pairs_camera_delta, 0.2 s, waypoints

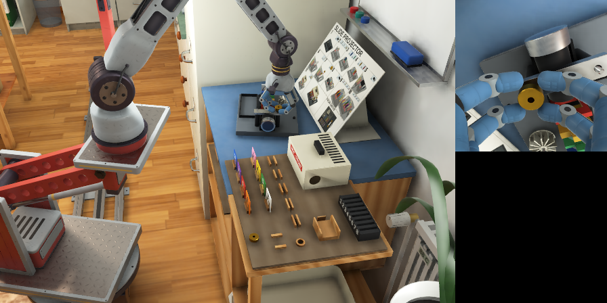R 176 -143 1557, 2 79 61, -92 -23 32, 13, tips 18 -14 131, 18 14 131, -18 14 131, -18 -14 131. Base. Camera 924, -1 -79 -61

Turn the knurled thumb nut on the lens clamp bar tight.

position x=+0 y=+0 z=+0 rotation rx=-0.4 ry=-22.8 rz=-17.5 grip=+1 thumb thumb_x=+0 thumb_y=+0 thumb_z=+0 index index_x=+0 index_y=+1 index_z=+0 middle middle_x=+0 middle_y=-1 middle_z=+0 ring ring_x=+0 ring_y=+0 ring_z=+0 | base forward=+0 left=+0 turn_left=+0.0
